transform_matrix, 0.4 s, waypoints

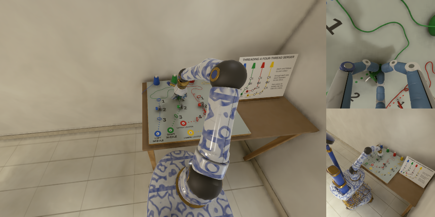R 620 -42 793, 28 0 -96, 45 -88 13, 9, tips 0 -13 132, 9 5 131, -12 6 132. Base. Head -6 51. Camera 15 142 1430, 62 -7 -78, -11 -99 0
matrix: 0.847 0.452 0.279 0.620 0.472 -0.882 -0.004 -0.042 0.244 0.135 -0.960 0.793; gripper: 0.009; thumb: 0.000 -0.013 0.132; index: 0.009 0.005 0.131; middle: -0.012 0.006 0.132
base: 0.000 0.000 0.000
head: -0.113 0.897

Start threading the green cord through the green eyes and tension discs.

matrix: 0.848 0.452 0.278 0.621 0.471 -0.882 -0.003 -0.041 0.243 0.134 -0.961 0.791; gripper: 0.006; thumb: 0.000 -0.012 0.131; middle: -0.010 0.004 0.131
head: -0.111 0.897
